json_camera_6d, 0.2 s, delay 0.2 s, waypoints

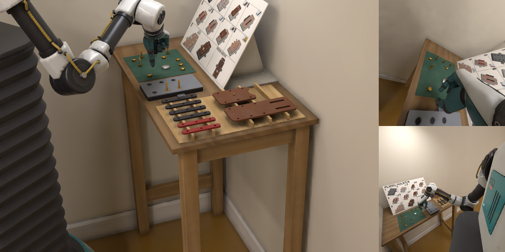R -118 -211 1960, 3 87 50, 2 -50 87, 6, tips 15 32 124, 15 62 126, 6 44 74, -10 41 66, -22 39 59. Base. Camera 851, -4 -87 -50
{"arm": {"position": [-0.118, -0.211, 1.960], "rotation": [-0.999, 0.019, 0.035, 0.021, -0.500, 0.866], "gripper": 0.006, "thumb": [0.015, 0.032, 0.124], "index": [0.015, 0.062, 0.126], "middle": [0.006, 0.044, 0.074], "ring": [-0.010, 0.041, 0.066], "little": [-0.022, 0.039, 0.059]}, "base": [0.000, 0.000, 0.000]}

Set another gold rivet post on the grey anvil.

{"arm": {"position": [-0.161, -0.254, 2.043], "rotation": [-0.999, 0.025, 0.037, 0.019, -0.495, 0.868], "gripper": 0.006, "thumb": [0.015, 0.031, 0.124], "index": [0.015, 0.062, 0.125], "middle": [0.006, 0.044, 0.074], "ring": [-0.010, 0.041, 0.066], "little": [-0.021, 0.039, 0.059]}, "base": [0.000, 0.000, 0.001]}
